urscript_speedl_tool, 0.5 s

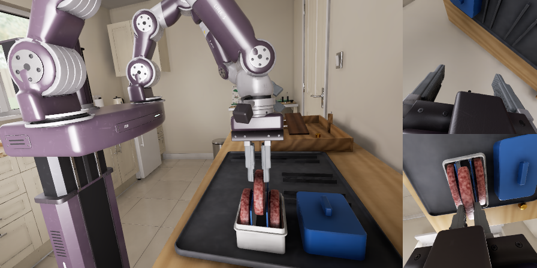R 99 189 410, -2 100 -7, 96 0 -29, 19. L 228 70 665, 55 51 -66, 34 59 73, 94. Base. Camera 330, -2 22 97, 100 10 0

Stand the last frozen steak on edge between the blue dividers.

speedl(in_tool([0.004, 0.000, 0.070, 0.00, 0.00, -0.02]), a=5) # right
rq_move(254) # right
speedl(in_tool([0.000, 0.000, 0.000, 0.00, 0.00, 0.00]), a=5) # left
rq_move(1) # left
set_base([0.000, 0.000, 0.000])
